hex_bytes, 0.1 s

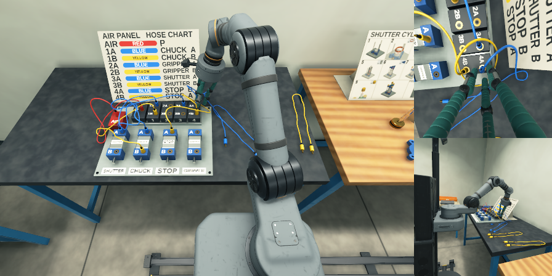R -30 610 619, -24 97 -3, -57 -12 82, 28. Base. Head 0 55. Camera 689, 0 82 57, 100 0 0

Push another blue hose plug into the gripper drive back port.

8087FF782800800800C06800800800800800
